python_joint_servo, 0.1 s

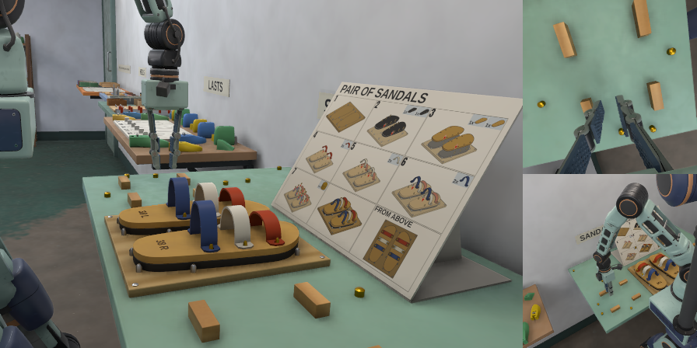R joints -44 35 -10 121 12 25 116, 364 237 59, 0 -1 -100, -100 1 0, 25. Torso joints 398. Base. Camera 122 -788 283, 42 88 -23, 91 -42 5
arm.servo_j([-0.770, 0.616, -0.170, 2.103, 0.211, 0.442, 2.016])
arm.gripper.move(0.025)
torso.move(0.398)
base.move(0.000, 0.000, 0.000)

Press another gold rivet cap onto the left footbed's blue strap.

arm.servo_j([-0.842, 0.670, -0.156, 2.006, 0.201, 0.480, 2.118])
